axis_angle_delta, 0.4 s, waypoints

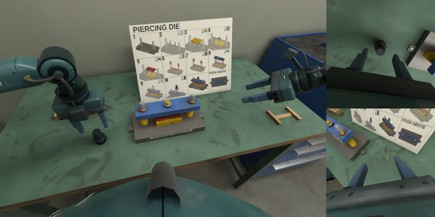R 503 -298 963, 37 66 -65, 87 -50 0, 70. L 384 216 933, 0 0 -100, 28 -96 0, 62. Base. Head 0 47. Camera 109 0 1306, 68 0 -73, 0 -100 0

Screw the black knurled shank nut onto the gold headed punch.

right position: 0.0 0.0 0.0
left position: -0.1 0.0 -6.3; rotation: 0.08 -0.99 -0.11 0.5
base: 0.0 0.0 0.0
head: 0.0 -0.1
